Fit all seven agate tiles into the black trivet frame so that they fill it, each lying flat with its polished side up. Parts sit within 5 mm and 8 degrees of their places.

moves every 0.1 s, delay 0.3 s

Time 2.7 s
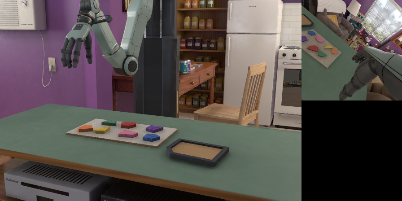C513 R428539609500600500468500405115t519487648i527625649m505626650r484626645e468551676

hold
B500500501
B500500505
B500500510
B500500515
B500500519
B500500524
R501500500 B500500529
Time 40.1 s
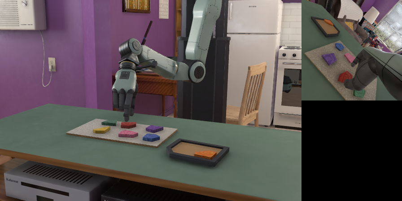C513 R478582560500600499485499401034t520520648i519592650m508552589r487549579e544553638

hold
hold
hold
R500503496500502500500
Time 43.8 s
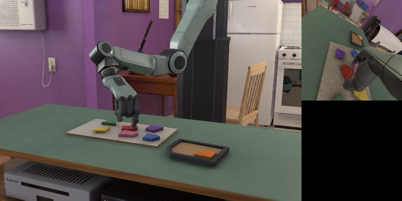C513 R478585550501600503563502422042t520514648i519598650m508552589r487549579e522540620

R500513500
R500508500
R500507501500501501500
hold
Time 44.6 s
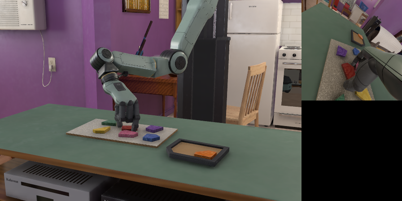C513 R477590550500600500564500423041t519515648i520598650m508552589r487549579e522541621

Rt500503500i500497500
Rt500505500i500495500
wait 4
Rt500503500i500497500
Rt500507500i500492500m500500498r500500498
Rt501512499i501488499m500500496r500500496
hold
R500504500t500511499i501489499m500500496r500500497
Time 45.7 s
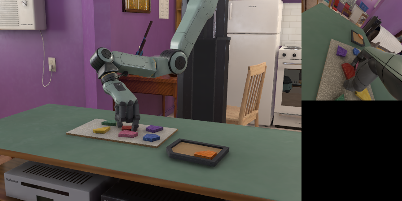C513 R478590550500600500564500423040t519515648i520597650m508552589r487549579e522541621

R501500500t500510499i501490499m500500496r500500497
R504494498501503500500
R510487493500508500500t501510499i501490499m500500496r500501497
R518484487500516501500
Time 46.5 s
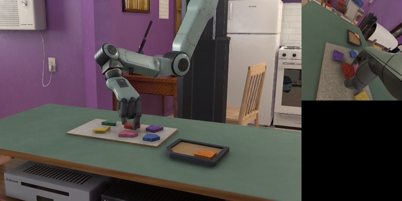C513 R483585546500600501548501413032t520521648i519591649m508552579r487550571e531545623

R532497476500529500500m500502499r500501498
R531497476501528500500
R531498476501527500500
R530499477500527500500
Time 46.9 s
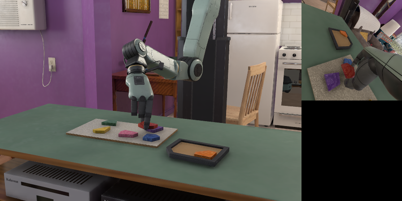C513 R498582535500600503504503400032t520521648i519591649m508553577r487551568e545550626

R530500477500527500500
R530501477501526500500
R531501477501526500500
R531501476501527500500
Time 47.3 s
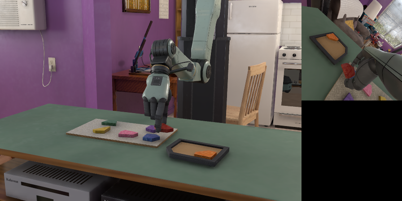C513 R511581525502600505463505407033t520521648i519591649m508554576r487551567e553551624

R532501475501528499500
R533502475500528499500
R534504474500528500500
R534505473501529499500
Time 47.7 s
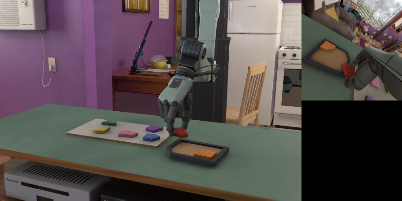C513 R525582514504600505429507430033t520521648i519591649m508554576r487551567e559548614

R531504476501526499500
R525504481500520499500
R517504488500513499500
R510503493500506500500
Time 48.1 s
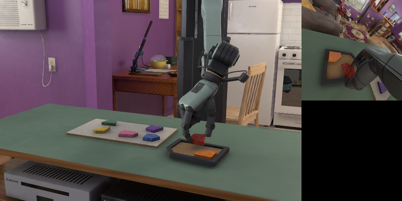C513 R540584503508600503406508466033t520521648i519591649m508554576r487551567e565540598

R506501496500502500500
R503501498
hold
R500500499
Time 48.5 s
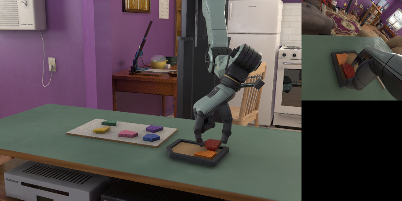C513 R547586498508600502402508483033t520521648i519591649m508554576r487551567e568536592

hold
hold
hold
R500500501498500500500
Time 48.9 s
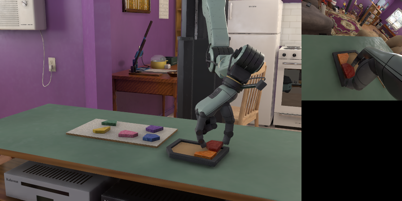C513 R547586497508600502402509482033t520521648i519591649m508554576r487551567e568536591

R500500501496500500500
R500503501
R500506501499500500500
R500508500
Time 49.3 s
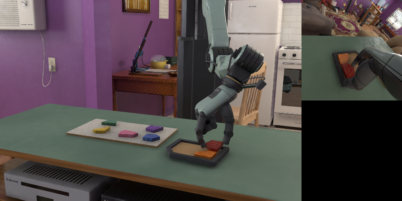C513 R547586497508600499402508482033t520521648i519591649m508554576r487551567e568537593

R500507500
R500505500
R501505500500499500500
hold
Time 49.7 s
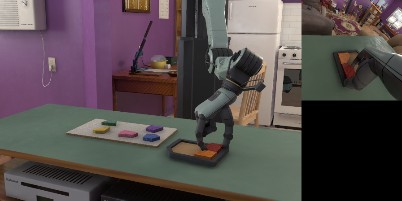C513 R547588497508600498402508482033t520521648i519591649m508554576r487551567e568537594

hold
hold
R500506500t500505500i501495500
Rt500499500i500499500
Ri500501500
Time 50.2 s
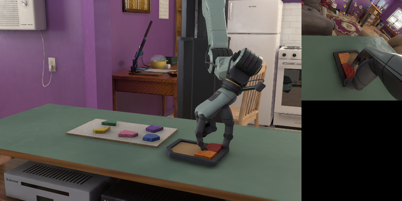C513 R547588497508600498402508481033t520521648i519591649m508554576r487551567e568538594

R501505500
R501501500t500499500i500502500
R499496501i500503500
R492489505500503500500t500497500i500505500
R482484510500507500500t500497500m500499504r500499504
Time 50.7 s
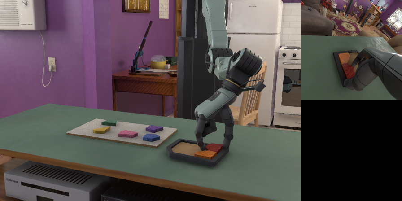C513 R547588497508600498402508481035t519519648i519592649m508554576r487551567e568538594

R469485516501512500500i500502501m500498508r500499506
R458489522501517501500m500498509r500499506
R450493526501520502500m500500507r500499507
R447495527501521502500m500500505r500499506
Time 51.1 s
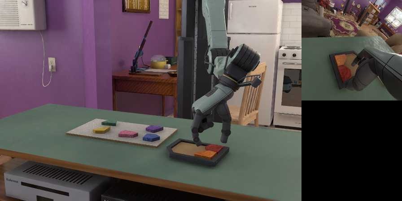C513 R539583502508600498401508492040t519516648i519597649m508553580r487550571e565538594

R447497528501522501500r500499505
R446498528502522501500m499500502
R446499528502521502500
R446500528502521502500m500500501
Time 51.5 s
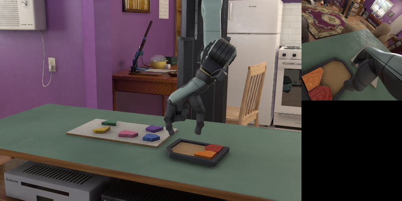C513 R520580511506600496402506519040t520516648i519596650m508552588r487549578e557538596

R447501527502521502500
R447502527502520501500
R446503528502520501500
R447504528502520501500
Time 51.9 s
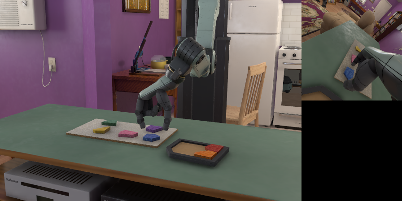C513 R496580524503600497413504549040t520516648i519596650m508552589r487549580e547536595

R450505526502518501500
R455505523501516501500
R465505518501513501500
R474505513501509501500
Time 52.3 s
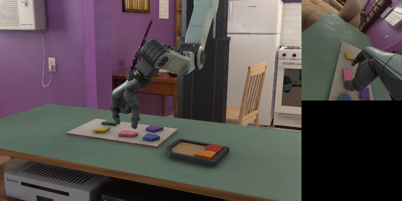C513 R472582536502600499432502573040t520516648i519596650m508552590r487549580e533530593

R484503508
R492502504500501501500
R497501502
R498500501
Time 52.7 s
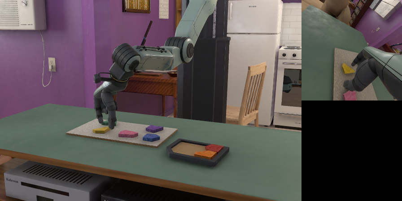C513 R458584543501600500445501584040t520516648i519596650m508552590r487549580e525525591

hold
hold
hold
R501506500t500504500i501496500
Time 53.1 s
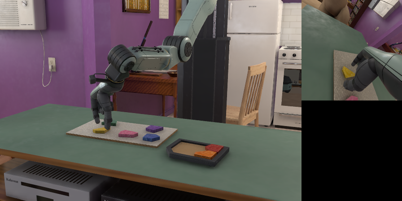C513 R456585544501600500446500584040t520516648i519596650m508552590r487549580e525525592

R500513500t500505500i501495500
R500515501t500505500i500495500
R500512500t500504500i500495500
R500508500t500504500i500497500
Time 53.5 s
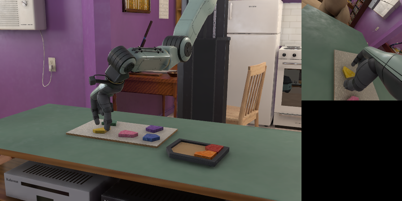C513 R456587544500600500446500584035t520519648i520593650m508552590r487549580e524525591

R501506500500500500500t500502500i501496500m500500499r500500499
Rt500506499i501491499m500500497r500500497
Rt501510498i502487498m500500496r500500496
Rm500500496r500500496
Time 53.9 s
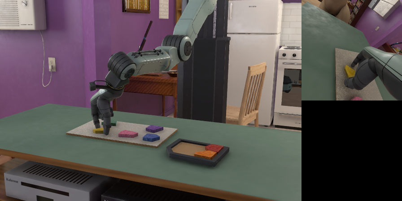C513 R456590544500600500446500584030t520523649i519591650m508552589r487549580e524524591

Rt500506500i501491499m500500496r500500497
Rt500499501i500498500m500500496r500500497
Rt499494501i499503501m500500496r500501497
Rt500495501i500501501m500501500r500501500
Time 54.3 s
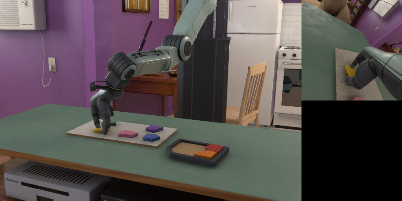C513 R456590544499600500446499584019t520530648i520583649m508552583r487549574e524524591

Rt500501500i501497500m500500502
Rt500508499i501491499m500500501r500501500
Rt500510498i501489498m500500497r500501497
R501505500t500508499
R502501500m500500496r500501497
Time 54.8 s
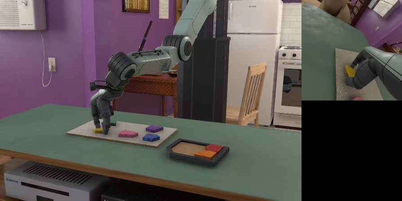C513 R456590544499600500446499584022t520528648i520584650m508552583r487550573e524524591

R503496499t501507499m500501497r500501497
R507489495500495500500t501508498i501490498m500501497
R514484490500489500500t501510498
R524485483500480501500
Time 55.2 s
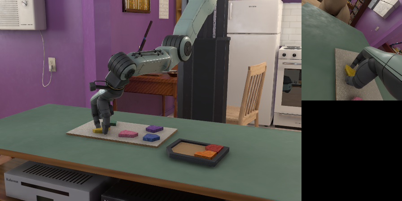C513 R456590544500600500446500584018t519530648i520582649m508553578r487551570e525525591

R531489476501472501500
R536492472502467501500
R539494470501465502500
R540497469500464502500
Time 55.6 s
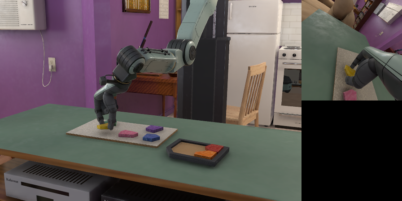C513 R464584538499600500428499570019t520530648i520581649m508554576r487551568e534532595

R541498469500464502500
R541499469500464502500
R541500469499465501500
R541501468499465501500
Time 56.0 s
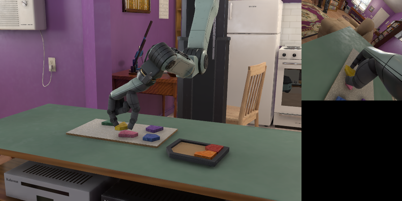C513 R481581525496600501403496523019t520530648i520581649m508554576r487551568e546540601

R542502468499464501500
R543503468498464501500
R542504468498465501500
R539506469498467500500
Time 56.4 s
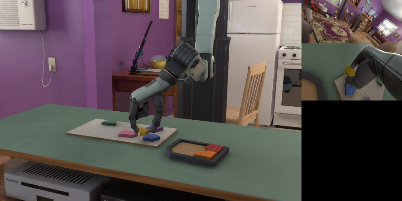C513 R501582510493600499407493463019t520530648i520581649m508554576r487551568e554545607

R536506472498471500500
R529506478498477500500
R521505483498483499500
R514504488498490499500
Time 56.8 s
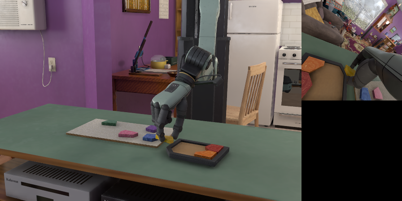C513 R517583498493600494432491427019t520530648i520581649m508554576r487551568e556546609

R509503493498495499500
R505502496499498499500t501508499i501492499
Rt501504500i501495500
Rt501503500i501496500m500500501r500500501
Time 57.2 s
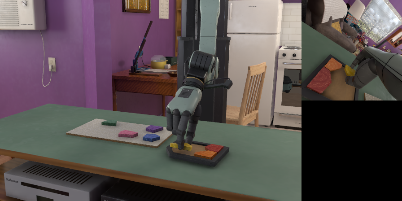C513 R526585491494599491450489414019t520530648i520581649m508554576r487551568e557545608

R500501500m500500503r500499502
Ri500496499
Rr500499502
hold
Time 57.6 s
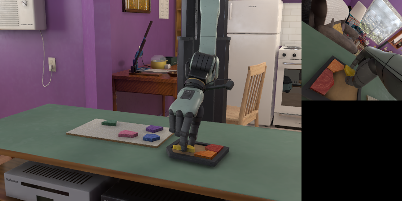C513 R526586490495599491451489414020t520529649i520582650m508554577r487551569e557545607

hold
R501499501500503500500
R501500501501506501500m500499501
R501503500501505501500
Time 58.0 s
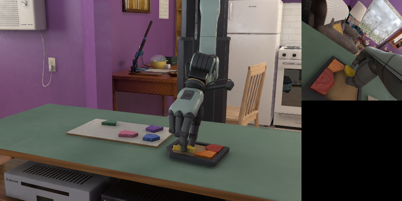C513 R526586490495599491451489414020t520529649i520582650m508554579r487550571e557545607

R500505500
R500506500
R500506500
R500505499500498500500
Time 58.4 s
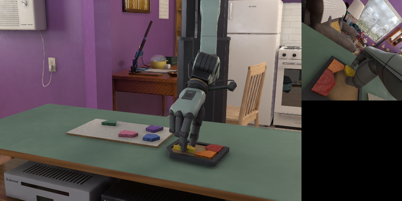C513 R526587490493599492446490417019t520529649i520582650m508553580r487550571e558545607

R500505498500497500500t500506499
Ri501495499m500501499r500500499
R500505499500499500500t501508498i501494498m500501498r500501498
Rt501509498i501493498m500501497
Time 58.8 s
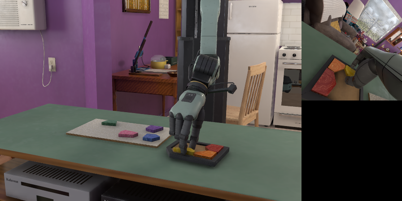C513 R526588490494599491447489416019t520529649i520581650m508553580r487550571e557545607

Rt501510498i501492498r499501498
Ri501491498
Rm500500499
Rt501507499i501493499
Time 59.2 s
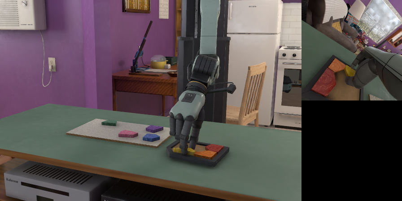C513 R527588490494599491448489415019t519530648i520581649m508554577r486551568e557545607

Rt500503500i500498500
Rt500499500i500501500m500500501
hold
Rt500499500i500501500
R500501500t500498500
R499496501t500496500i500503500
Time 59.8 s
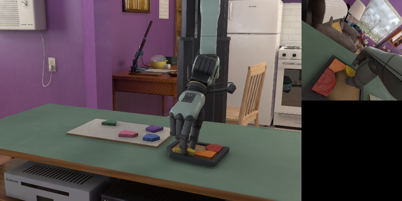C513 R527588490494599491448489415020t519529648i520583650m508554577r486551568e557545607

R494488505500496500500t500491500i499508500m500499503r501499504
R489483511501491500500t500490500i499511500m500499507r501499506
R482484518501484500500t500489500i500512500m500500507r500499506
R476488523502479499500m500500507r500499506
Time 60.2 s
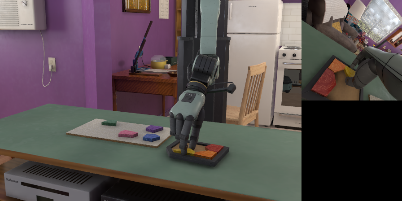C513 R526586490494599491450489414027t519525648i520587650m508553578r486551569e557545607

R472492526502476499500m499500506r500498505
R471495528502475499500r500499504
R470497529502474499500m500500502
R469498530502473499500
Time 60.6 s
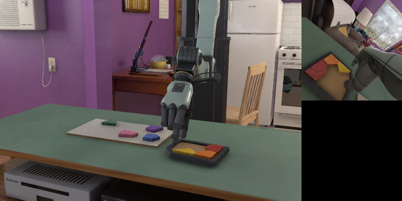C513 R518580498496600492472491404042t519514648i520598650m508553586r486549576e550547613

R468500532503473499500r500500501
R465501534503471499500
R462502536503469500500
R463504535503470500500
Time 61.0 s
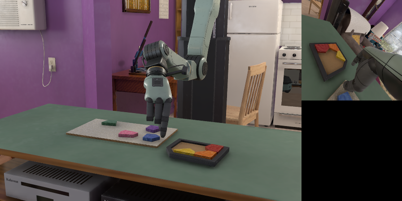C513 R505579511499600494512494401043t519513648i520598650m508553589r486549579e540545615

R465506534503472500500
R471506528503477500500
R479506521503484500500
R487505514502490501500
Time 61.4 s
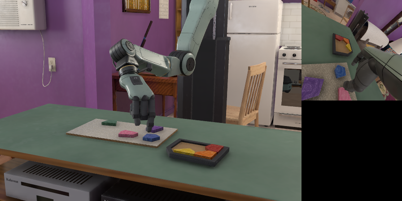C513 R487581528501600497558497418043t519513648i520598650m508553589r486549580e525538612

R492504508
R497502503501499500500
R499501501
R499500500
